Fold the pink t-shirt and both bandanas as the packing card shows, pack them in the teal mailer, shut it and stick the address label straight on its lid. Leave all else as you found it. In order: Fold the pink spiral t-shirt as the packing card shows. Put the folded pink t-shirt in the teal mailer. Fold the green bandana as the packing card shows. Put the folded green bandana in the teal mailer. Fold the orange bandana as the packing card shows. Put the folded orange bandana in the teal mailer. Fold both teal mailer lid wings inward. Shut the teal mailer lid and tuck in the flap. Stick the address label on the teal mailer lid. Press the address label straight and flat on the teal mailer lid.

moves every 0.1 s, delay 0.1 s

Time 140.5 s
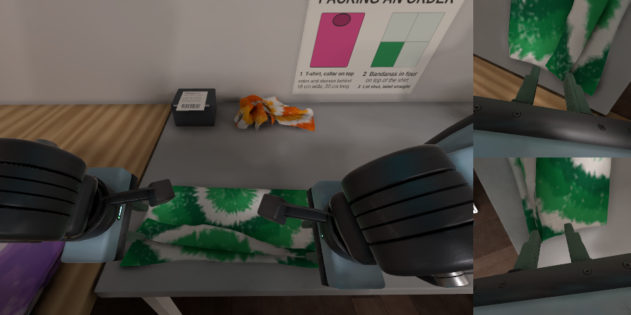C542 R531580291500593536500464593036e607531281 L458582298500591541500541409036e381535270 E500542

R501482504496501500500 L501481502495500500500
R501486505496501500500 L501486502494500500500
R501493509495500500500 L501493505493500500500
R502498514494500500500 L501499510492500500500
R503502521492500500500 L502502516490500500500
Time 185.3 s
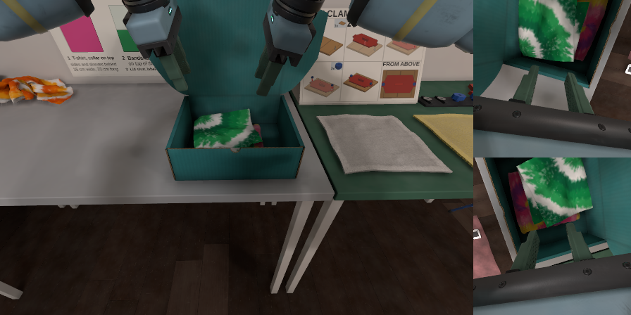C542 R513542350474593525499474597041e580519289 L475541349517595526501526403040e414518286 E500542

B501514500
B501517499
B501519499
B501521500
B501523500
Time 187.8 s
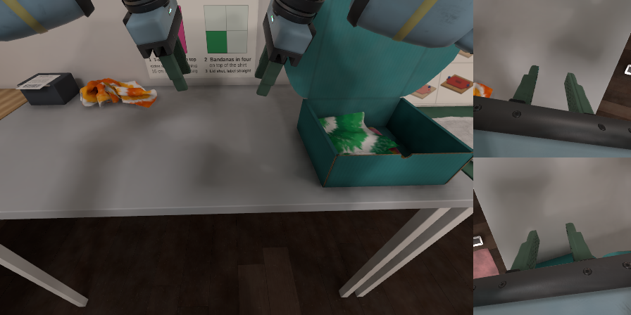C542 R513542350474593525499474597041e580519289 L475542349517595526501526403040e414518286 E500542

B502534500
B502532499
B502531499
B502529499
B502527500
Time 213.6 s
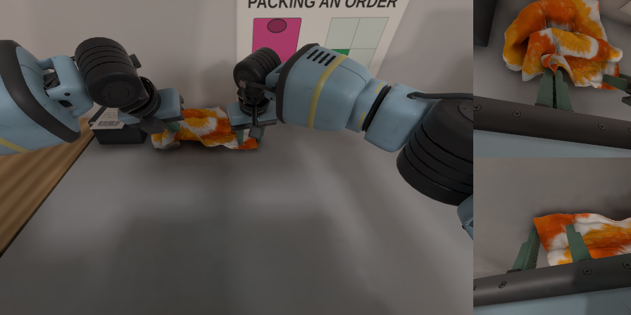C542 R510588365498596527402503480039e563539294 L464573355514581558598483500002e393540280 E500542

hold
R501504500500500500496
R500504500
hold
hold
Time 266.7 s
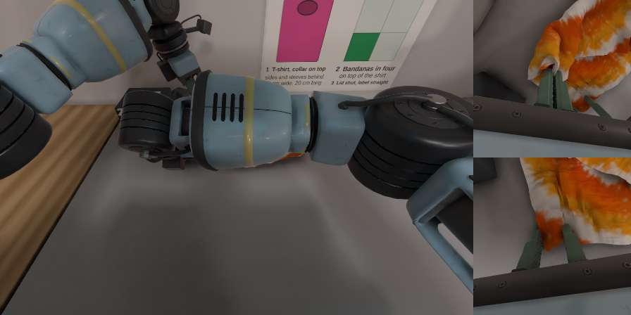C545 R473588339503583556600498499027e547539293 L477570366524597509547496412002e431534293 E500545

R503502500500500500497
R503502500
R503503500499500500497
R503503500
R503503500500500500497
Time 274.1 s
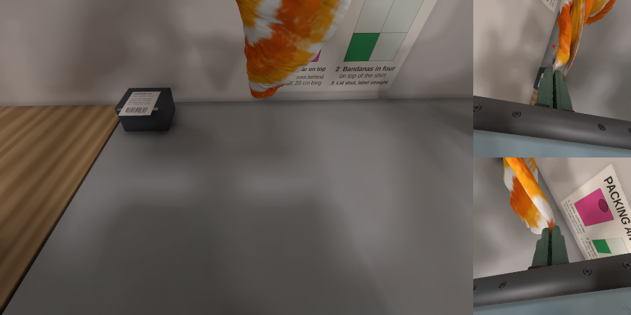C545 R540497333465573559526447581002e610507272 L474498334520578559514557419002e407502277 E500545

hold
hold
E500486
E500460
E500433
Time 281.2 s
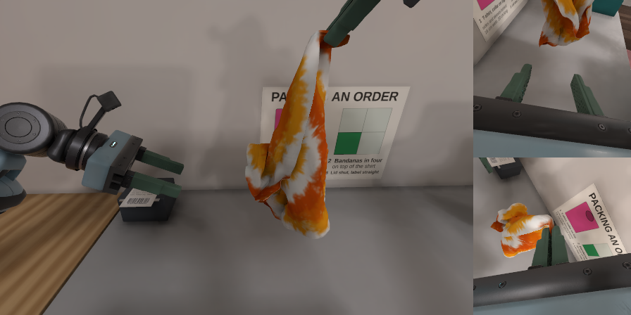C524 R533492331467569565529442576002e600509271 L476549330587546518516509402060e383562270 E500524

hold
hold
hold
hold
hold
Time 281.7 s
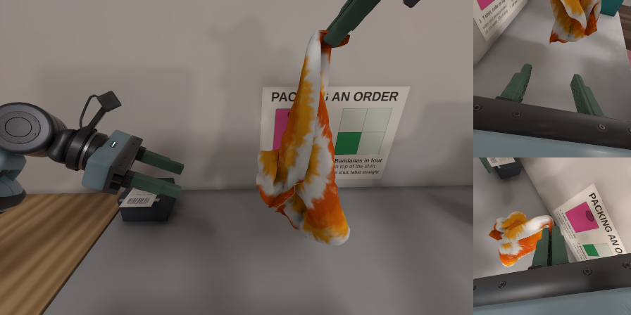C524 R533492331467569565529442576002e600509271 L476549330587546518516509402060e383562270 E500524

hold
hold
hold
hold
hold
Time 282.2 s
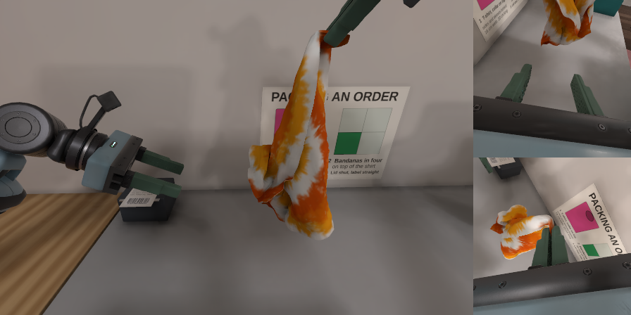C524 R533492331467569565529442576002e600509271 L476549330587546518516509402060e383562270 E500524

hold
hold
hold
hold
hold
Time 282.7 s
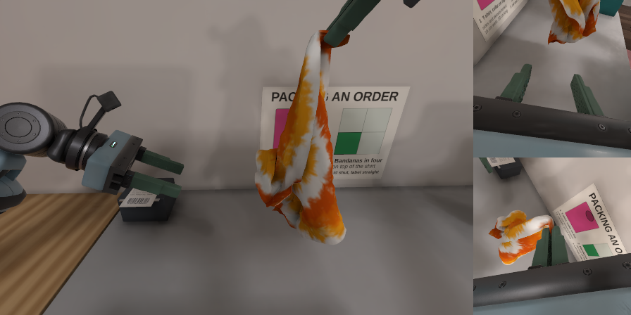C524 R533492331467569565529442576002e600509271 L476549330587546518516509402060e383562270 E500524

hold
hold
hold
hold
hold
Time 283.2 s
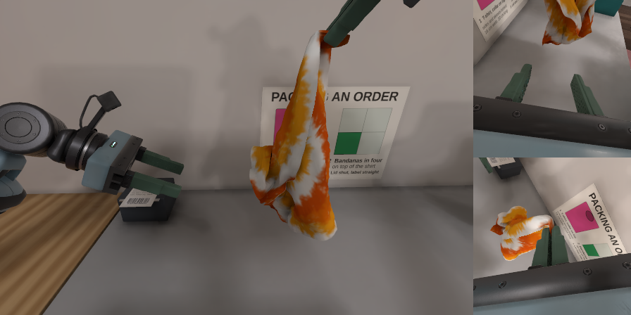C524 R533492331467569565529442576002e600509271 L476549330587546518516509402060e383562270 E500524

hold
hold
hold
hold
hold
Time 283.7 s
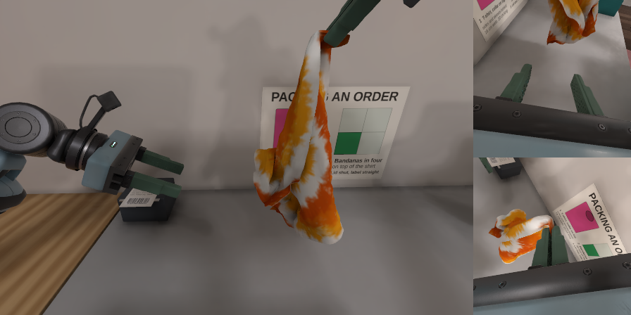C524 R533492331467569565529442576002e600509271 L476549330587546518516509402060e383562270 E500524

hold
hold
hold
hold
hold
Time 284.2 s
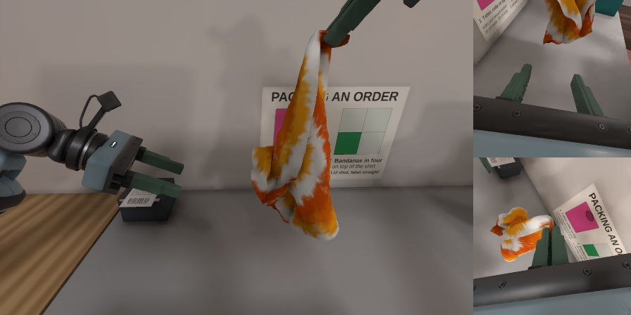C524 R533492331467569565529442576002e600509271 L476549330587546518516509402060e383562270 E500524

hold
hold
hold
hold
hold
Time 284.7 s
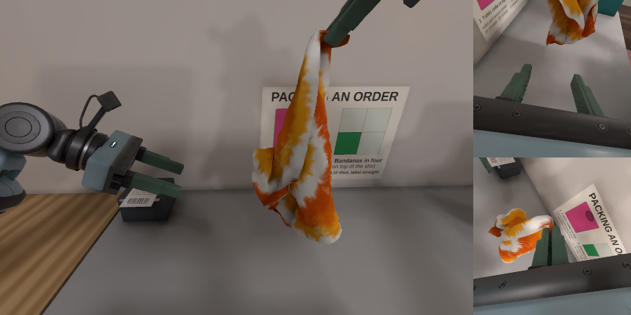C524 R533492331467569565529442576002e600509271 L476549330587546518516509402060e383562270 E500524

hold
hold
hold
hold
hold
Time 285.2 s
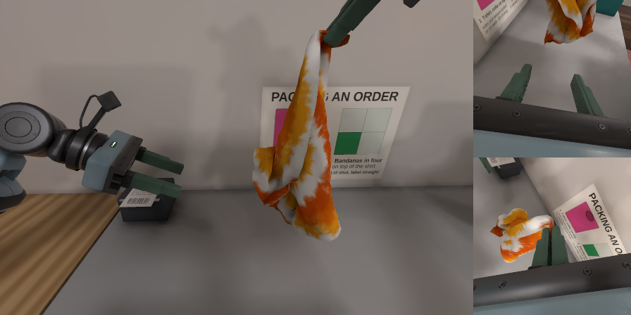C524 R533492331467569565529442576002e600509271 L476549330587546518516509402060e383562270 E500524

hold
hold
hold
hold
hold
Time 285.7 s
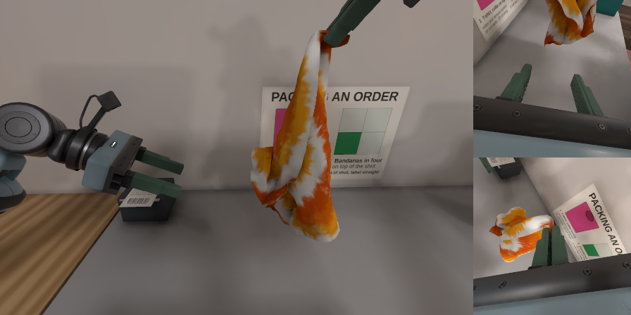C524 R533492331467569565529442576002e600509271 L476549330587546518516509402060e383562270 E500524

hold
hold
hold
hold
hold
hold
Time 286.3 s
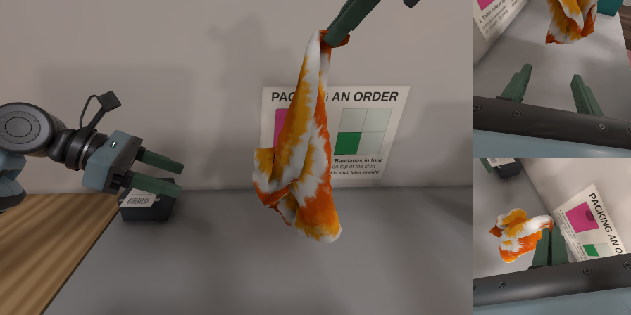C524 R533492331467569565529442576002e600509271 L476549330587546518516509402060e383562270 E500524

L502500498503501501500
L505500496506501502497
L507500496508500502500
L508501495509500503500
L509501494511501504500
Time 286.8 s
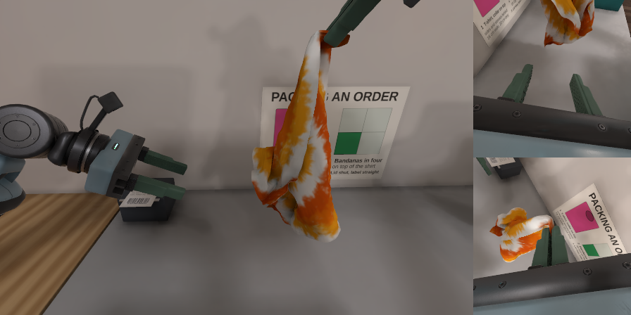C524 R533492331467569565529442576002e600509271 L478549328585547522514520403057e383562270 E500524

L510500494512501504497e497496498
L511500493513500504500
L511500492514500504500
L512501492515501505500
L513500492516501505497
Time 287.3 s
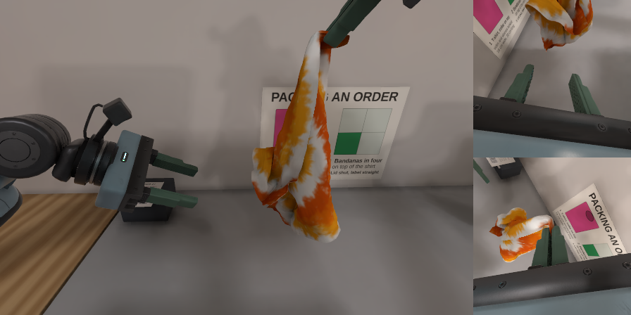C524 R533493331467569565529442576002e600509271 L484549325582547533511545411054e382561269 E500524

L513500492517501505500
L513500491517501505500
L514500491516500506500
L514500491516500506497
L514500491516501505500
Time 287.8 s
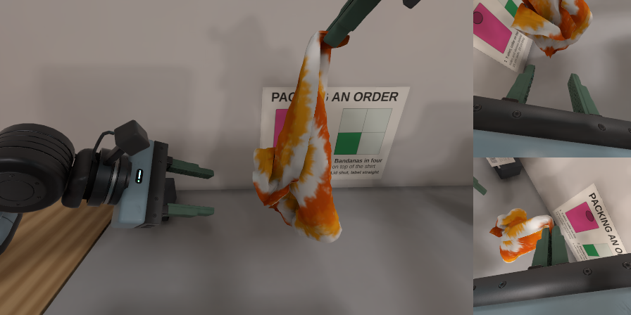C524 R533493331467569565529442576002e600509271 L491549320577543547504571429048e384560271 E500524

L513500492517501505500
L513500492516500505500
L513500491515500505497
L512499491515501505500
L511499492514501505500e507499505
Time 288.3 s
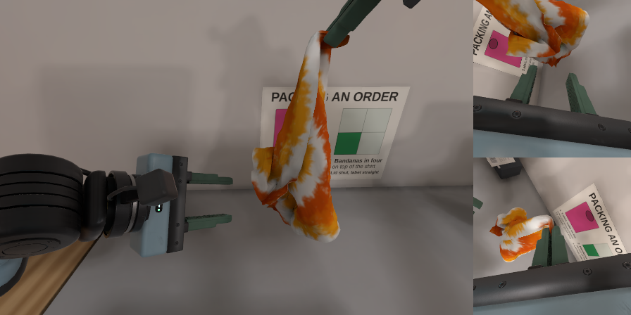C524 R533493331467569565529442576002e600509271 L498549315574534558495588453045e387561274 E500524

L511500493513501504500e507500505
L510500494512500504497
L509500494510500503500
L508499495509500503500
L506500496508500503500
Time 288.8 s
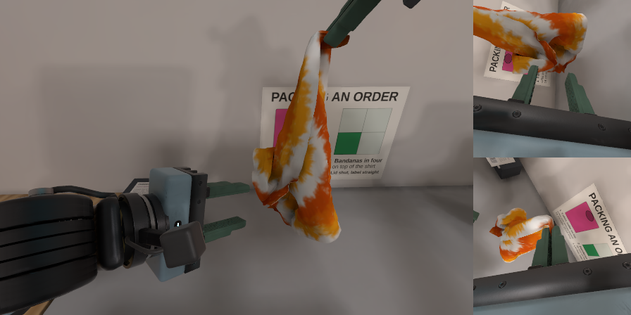C524 R533493331467569565529442576002e600509271 L503549312572527564489596473042e391562276 E500524

L505500496506501502500
L503500498
L501500499501500500500
hold
hold
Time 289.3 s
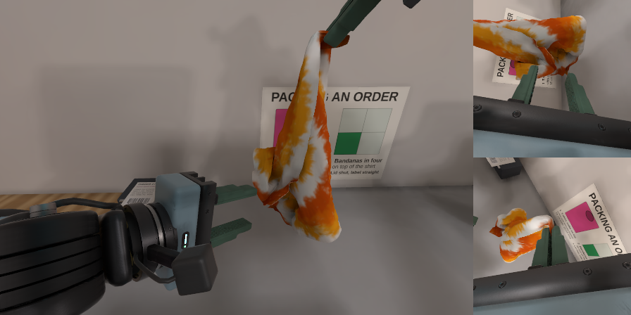C524 R533493331467569565529442576002e600509271 L505549311572524565487597479042e393562277 E500524

L504501505
L510503510
L514505513
L517505515
L517504515
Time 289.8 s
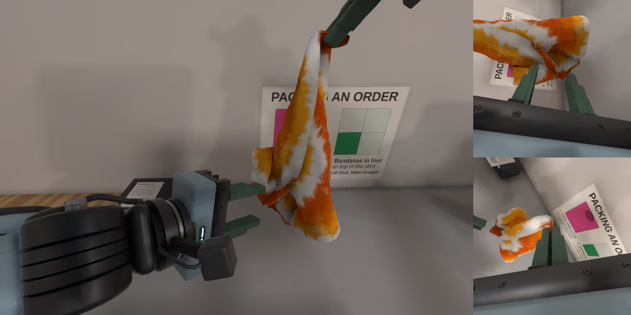C524 R533493331467569565529442576002e600509271 L510550316572524565487597479042e398564280 E500524

L516504514
L512504511
L508503508
L504501504
hold
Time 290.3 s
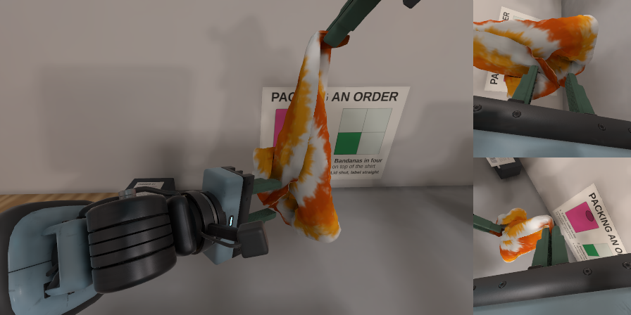C524 R533493331467569565529442576002e600509271 L516552322572524565487597479042e404565283 E500524

hold
L500500500500500500491
hold
hold
hold
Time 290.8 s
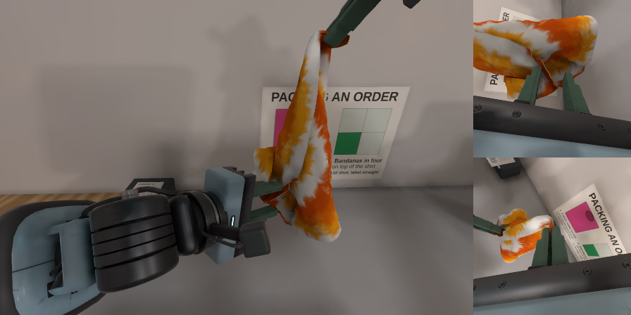C524 R533493331467569565529442576002e600509271 L516552322572524565487597479033e404565283 E500524

L499499500500500500493
hold
hold
L500500500500500500493
hold
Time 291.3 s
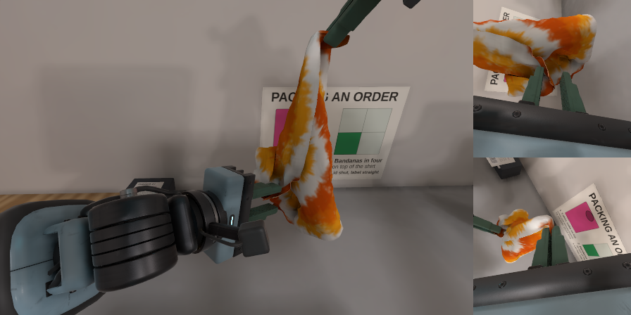C524 R533493331467569565529442576002e600509271 L516552322572524565487597479019e404565283 E500524

hold
hold
L500500500500500500493
hold
hold
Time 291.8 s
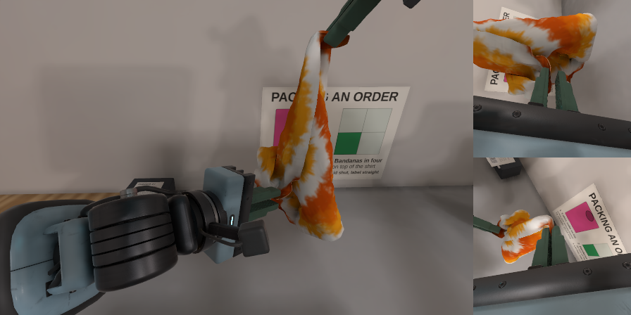C524 R533493331467569565529442576002e600509271 L516552322572524565487597479012e404565283 E500524

hold
L501500500500500500496
hold
L500500500
hold
L500500500500500500495
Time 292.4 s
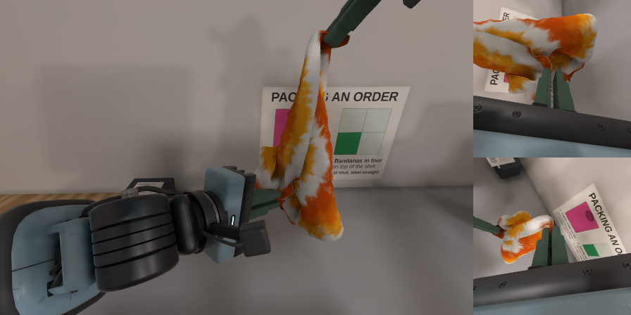C524 R533493331467569565529442576002e600509271 L516552322572524565487597479006e404565283 E500524

L500500500
hold
hold
hold
hold
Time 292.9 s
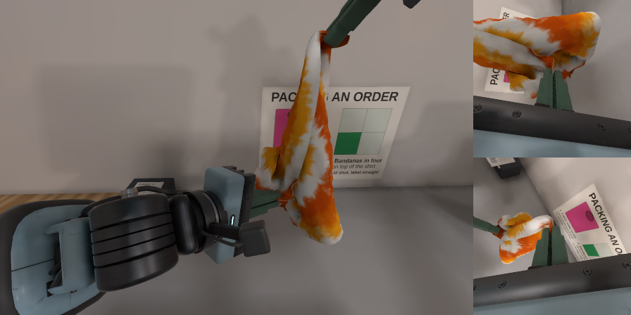C524 R533493331467569565529442576002e600509271 L516552322572524565487597479002e404565283 E500524

hold
R501501500 L498499501498498498500
L495497501496496496500
R501501500 L494496501494494495500
L493496501493493494500
R501501500499499500500 L492496501492492492500
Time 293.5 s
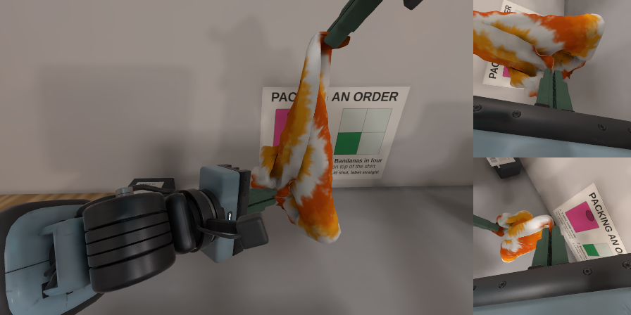C524 R533493331467569565529442576002e601509271 L514550322569524568494596472002e404566283 E500524

R501502500 L491496502491491491500
R501502500 L490495502490491491500
R501501500 L490494502490490491500
R501501500 L489494502489490490500
R501502500 L488494502489490490500
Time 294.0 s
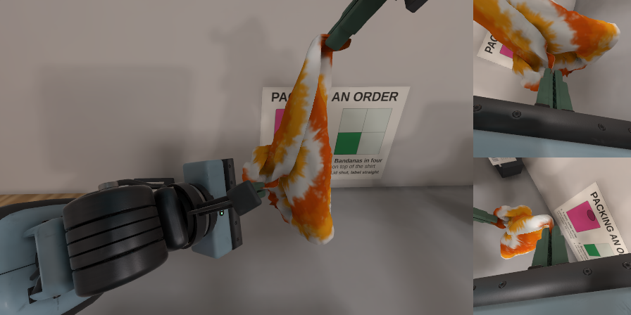C524 R534494331466569564528443577002e601510271 L509548323562526574516588456002e407569283 E500524

R501502500499500500500 L488494502489489490500
R502502500 L488494502489489490500e504498502
R502502500 L488493502489490490500
R501502500 L488493502489491491500
R501502500 L488493501490491492500
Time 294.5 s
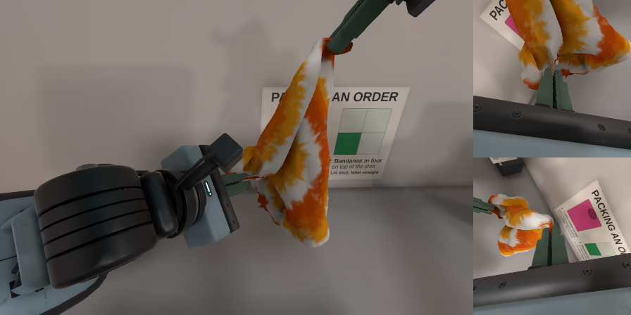C524 R535495331466570563528443578002e602510271 L502545324552531579541572445002e409569284 E500524

R501502500499499500500 L488493501491492493500
R502502500 L489492501491493493500
R501502500 L490492502491495494500
R501502500 L490493502493496496500
R502502500 L490493501494497497500
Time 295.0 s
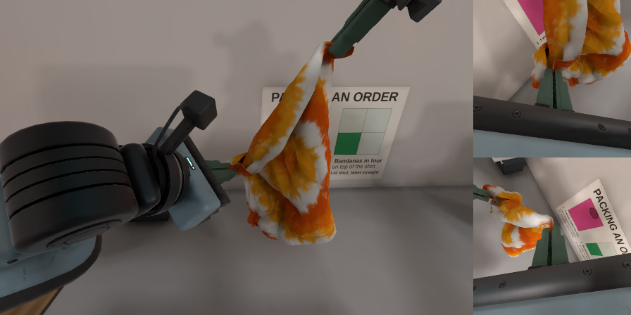C524 R535496331466570562527444578002e603511271 L496541325547539580556556440002e410567285 E500524

R502502500499500500500 L491492501495499499500
R502502500 L492490502495501500500
R501503500 L491489502495501500500
R502503499499499500500 L490489502495502500500
R502503500 L491487502496502501500
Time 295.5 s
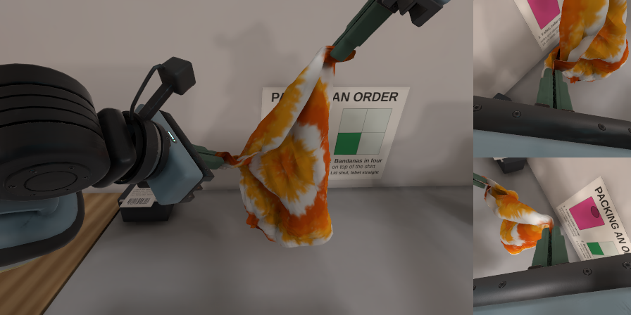C524 R536497331466571561527445579002e604512271 L491536325547545576558549435002e408562285 E500524

R502503500 L491486503496503502500
R502504500499500499500 L490486503495503502500
R502504500 L490486503495503502500
R502504500 L490485503496504502500
R503504500499499499500 L490484503496504503500
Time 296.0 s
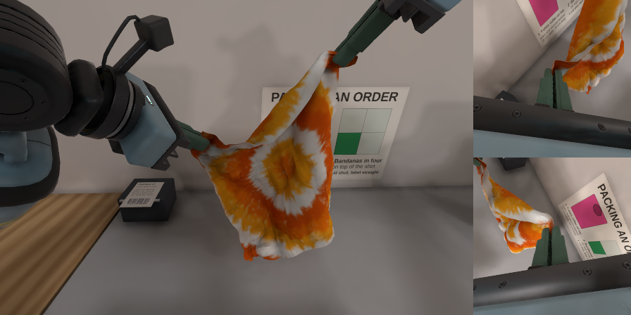C524 R537499331466572560526446580002e605513271 L486528327549553569552546428002e407555285 E500524

R503504500 L490484503496504503500
R502504500 L491484503496505503500
R502503500499500500500 L491484503497505503500
R503503500 L491485503497504503500
R503504500499500499500 L492485503497504503500
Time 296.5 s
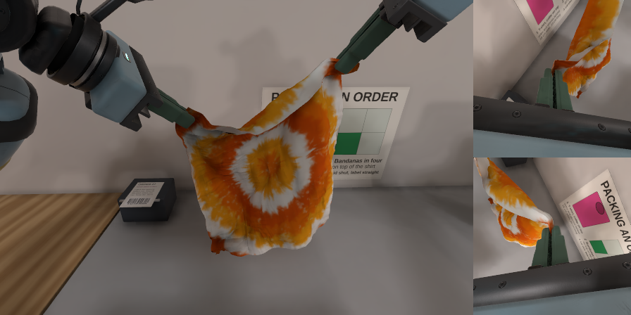C524 R538501331466574558525447581002e606514271 L481519329551561561543543421002e407547285 E500524

R503504500499499499500 L492485503497504503500
R502503500 L492486503497504503500
R502503500499500500500 L493487503497504503500e498480497
R501503500 L494488503497504503500e495478495
R501503500 L493488502498504503500e497481496
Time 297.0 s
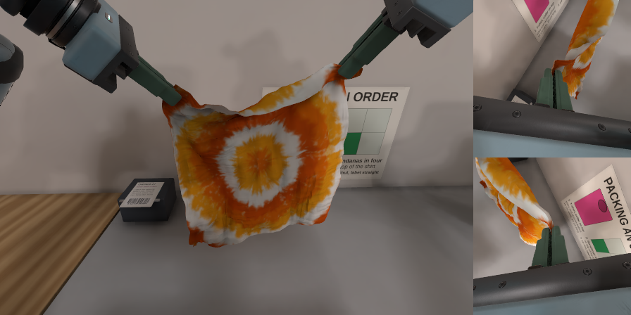C525 R540503331466575557524448582002e606515271 L477512330552567553534540415002e407537284 E500524

R501502499499499499500 L493489502498503502500
R502503500 L495492502498502502500
L496493501498502502500
R501501500 L497495501499502501500e498490497
L498496501
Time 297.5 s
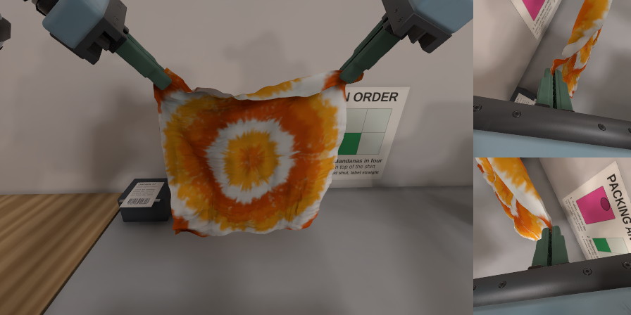C524 R540504331466576556523449583002e607516271 L474507331552571547528538412002e407531283 E500524

hold
hold
hold
hold
hold
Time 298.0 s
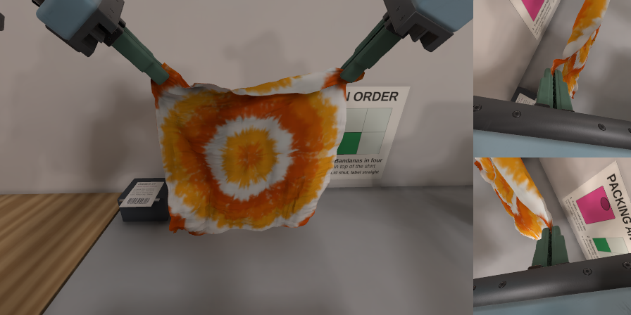C524 R541504331466576556523449583002e607515271 L474506331552571547528538412002e407531283 E500524

hold
hold
hold
hold
hold
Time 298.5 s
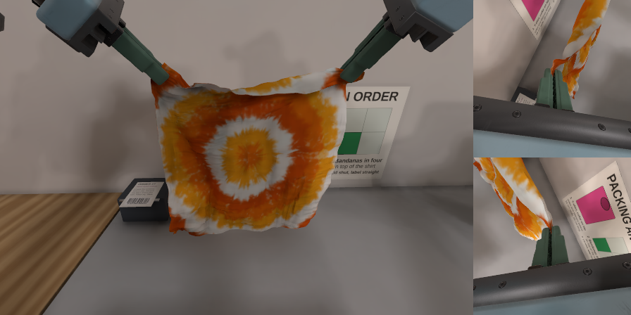C524 R541504331466576556523449583002e607515271 L474506331552571547528538412002e407531283 E500524

Le495496497
Le489488492
Le484485488
Le486484488
Le486483487
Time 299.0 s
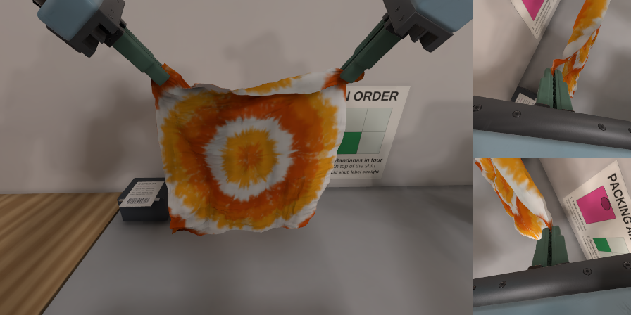C524 R541504331466576556523449583002e607515271 L474506331552571547528539412002e401525278 E500524

R500501500 Le488483487
Le489482486
Le490483486
Le492482486
Le493483486
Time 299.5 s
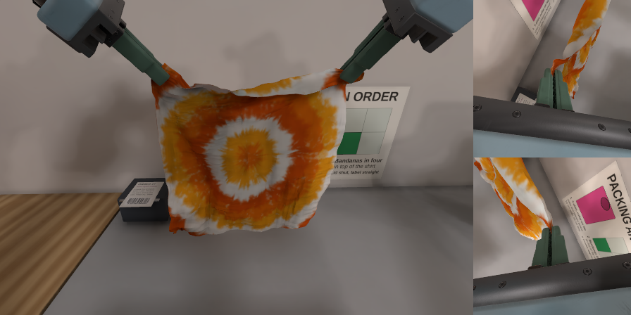C524 R541504331466576556523449583002e607516271 L474507331552571547527538412002e396516271 E500524

hold
L499499500
hold
hold
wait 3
R500502509 L499502509500500501500
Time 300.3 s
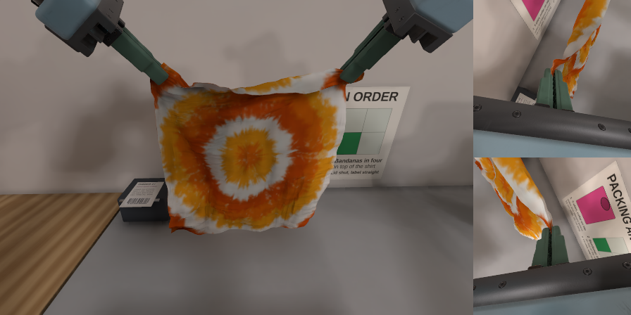C524 R541504331466576556523449583002e607516271 L473506331552571547527538412002e395513269 E500524

R499504520 L498504520501499501500e508506509
R499507530 L497506530502498501500e510509511
R499507535 L496507535503498501500e512505510
R499508537 L495507538504498501500
R499508538 L495507539504497501500
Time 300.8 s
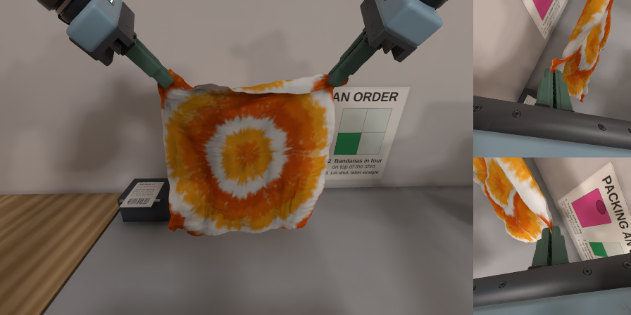C525 R540507344466576556523449583002e600517276 L472509345550570550529541414002e401516274 E500524

R499509537 L495509537503497501500
R499510533 L496510532503498501500
R500511524 L497511524502499501500
R500512515 L498512515501499501500
R500513506500500500500 L499513506500500502500
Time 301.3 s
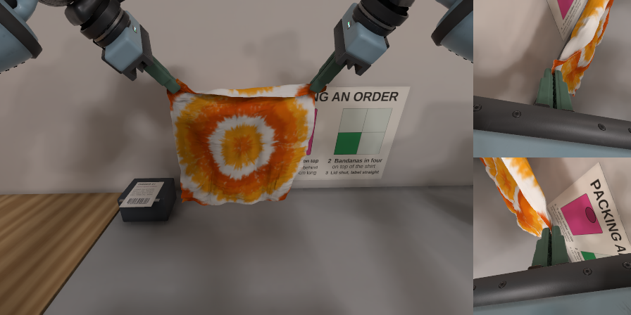C525 R540512361466576556523449583002e592519280 L470514361547569555531545416002e407519279 E500524

R500515499498500500500 L499515499499501502500
R500519494497499500500 L499519494497502502500
R500522491496498500500 L500522492496503502500e492506499
R500523490495497500500 L501523490495503503500
R500523488494497500500 L500523489495503503500
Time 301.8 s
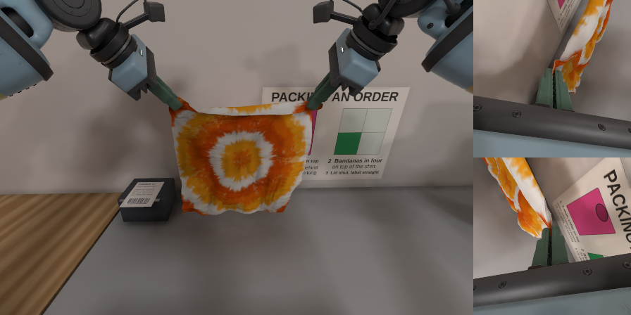C524 R539522359465578551521453586002e597524281 L470524360546573551527543414002e403523279 E500524

R500524486494498500500 L500524486495503502500
R500524482495498500500 L500525482495503502500
R500524477495497500500 L500525477494503502500
R500525472494497500500 L500525473494504501500
R500526468494498500500 L500526469494504501500e480511491
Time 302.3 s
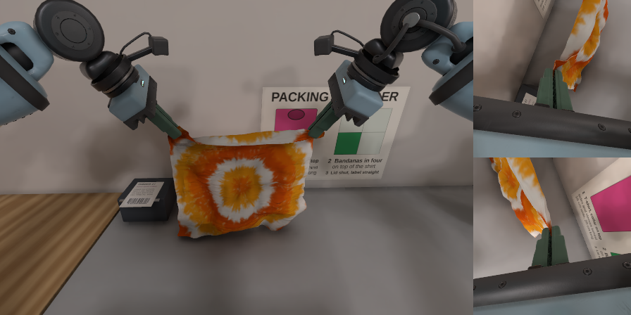C524 R539535350463583542517462591002e605532279 L470537350545579541520536409002e396529277 E500524

R500526466494498500500 L499527466494503501500e479509489
R500525464494497501500e520511488 L500526463494503502500e480510489
R499526462493497501500 L500526463494503502500e483509490
R499524463494497500500 L500524463494503501500
R500524464494497500500 L499524464494503501500
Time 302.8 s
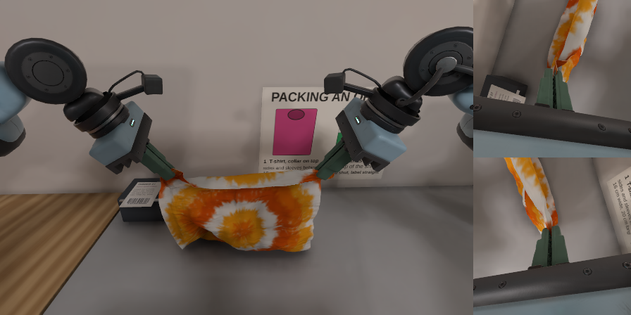C524 R539549331461587531513472595002e616539273 L470551331545584530515527405002e386534271 E500524

R500522463494497500500 L499523464494504502500
R500523461494497500500 L500524462494503502500
R500523460494497500500e514508487 L500523459494503502500e486506490
R500523458494498500500e515507485 L500524458494503502500e488505489
R500523457494498500500e514507485 L500523458494503503500e489504491
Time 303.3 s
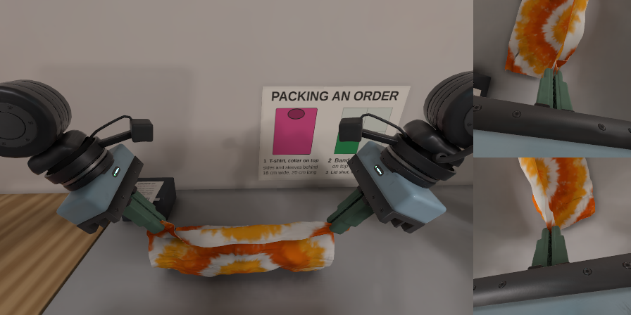C525 R539562310460590520508482598002e624544266 L469564310544588519509517402002e379539265 E500524

R500523458494497500500e513509486 L500523458494503503500
R500520461494497500500e512508487 L500520461495503502500
R499517465495498500500e509505489 L499518465495502502500
R499514471496498500500 L500514471496502502500
R500511478497498500500 L500511478497502501500
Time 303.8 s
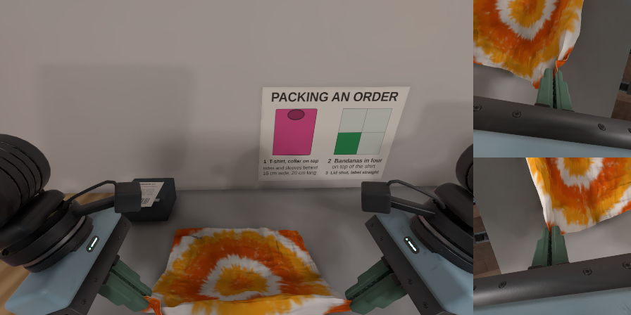C524 R539574289460591510504491600002e630548259 L469576289541591509504508400002e375541262 E500524

R500505488 L500506489
hold
R500500500 L500500500
hold
L500500500
E500502
